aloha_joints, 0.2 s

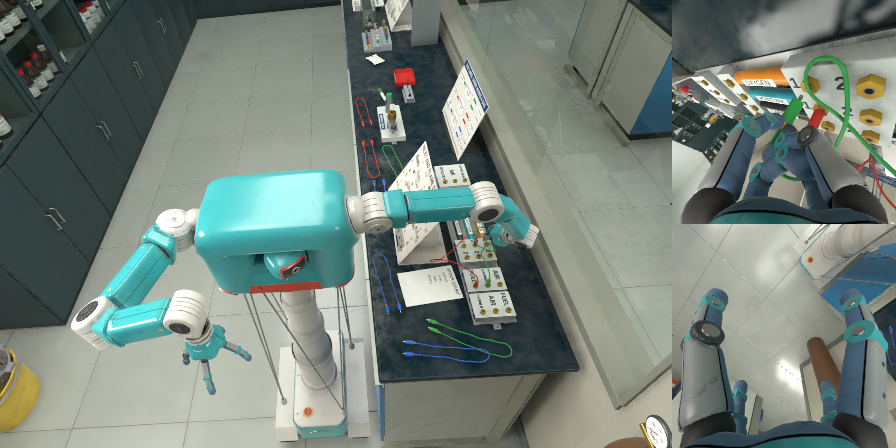R joints 86 40 -46 103 99 -115 -8, 401 -120 1290, 0 0 -100, 0 100 0, 126, tips 0 -73 123, 72 0 123, 0 72 123, -72 0 123. L joints -16 91 -82 57 -42 58 -42, -197 717 943, -65 -28 -71, 65 27 -71, 0, tips 0 -17 97, 9 0 124, 0 16 70, -7 0 123. Torso joints 616. Base. Camera 849 227 2226, -67 -5 -74, 3 100 -8
[-0.280, 1.582, -1.438, 0.995, -0.735, 1.015, -0.741, 0.00, 0.000, -0.017, 0.097, 0.009, 0.000, 0.124, 0.000, 0.016, 0.070, -0.007, 0.000, 0.123, 1.495, 0.695, -0.810, 1.791, 1.727, -2.002, -0.133, 1.00, 0.000, -0.073, 0.123, 0.072, 0.000, 0.123, 0.000, 0.072, 0.123, -0.072, 0.000, 0.123, 0.616, 0.000, 0.000, 0.000]

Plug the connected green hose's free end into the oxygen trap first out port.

[-0.269, 1.562, -1.438, 0.968, -0.744, 1.025, -0.737, 0.00, 0.000, -0.023, 0.085, -0.002, 0.000, 0.119, 0.000, 0.018, 0.079, 0.004, 0.000, 0.116, 1.495, 0.694, -0.810, 1.791, 1.727, -2.002, -0.134, 1.00, 0.000, -0.073, 0.123, 0.072, 0.000, 0.123, 0.000, 0.072, 0.123, -0.072, 0.000, 0.123, 0.616, 0.000, 0.000, 0.000]
